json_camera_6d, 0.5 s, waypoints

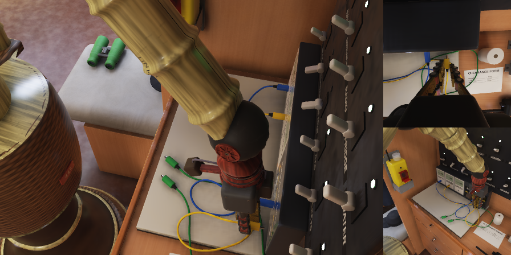R 104 177 733, 15 62 77, -24 78 -58, 14. Camera 1648, 0 -59 -80
{"arm": {"position": [0.104, 0.177, 0.733], "rotation": [0.960, 0.096, -0.265, -0.239, 0.775, -0.585], "gripper": 0.014}}

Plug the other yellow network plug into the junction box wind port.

{"arm": {"position": [0.114, 0.180, 0.731], "rotation": [0.960, 0.099, -0.263, -0.239, 0.780, -0.578], "gripper": 0.000}}
